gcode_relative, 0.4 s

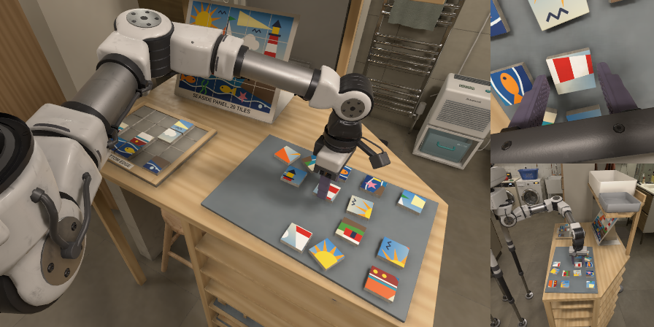R 707 -200 36, 0 0 -100, -100 9 0, 55. Base. Camera 222 -266 539, 62 36 -69, 50 -87 -1

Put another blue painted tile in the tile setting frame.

G91 G1 X0.7 Y0.6 Z-7.2
